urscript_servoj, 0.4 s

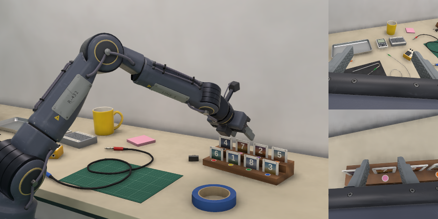R joints 20 34 -43 73 66 28 109, 534 -680 900, 67 -36 -65, -47 -88 0, 52. L joints 29 -9 -5 104 58 70 78, 428 300 1115, 70 -64 -31, -68 -73 -2, 110. Torso joints 395. Base. Camera -834 -781 1334, 94 23 -25, 23 -97 -3
servoj([0.3574, 0.5996, -0.7507, 1.2809, 1.1588, 0.4960, 1.8998]) # right
rq_move(134) # right
servoj([0.5054, -0.1630, -0.0837, 1.8169, 1.0149, 1.2151, 1.3640]) # left
rq_move(0) # left
set_torso([0.395])
set_base([0.000, 0.000, 0.0000])

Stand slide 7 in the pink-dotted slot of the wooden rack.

servoj([0.2303, 0.4327, -0.8466, 1.4081, 1.0283, 0.5147, 1.9614]) # right
rq_move(50) # right
set_base([0.000, 0.000, 0.0001])
